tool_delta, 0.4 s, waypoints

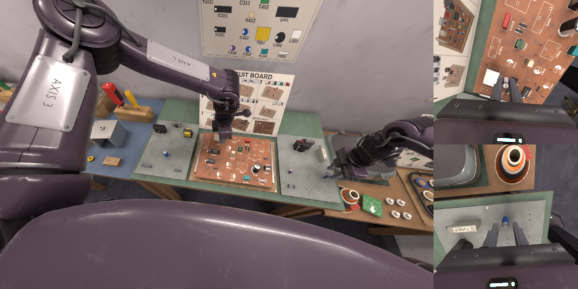R 483 579 214, 0 100 0, -15 0 -99, 32. L 26 536 355, 0 100 0, 12 0 -99, 15. Base. Camera 634, 0 85 52, 100 0 0

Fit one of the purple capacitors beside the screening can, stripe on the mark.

R500499500 L530508519500500530493 B500500500
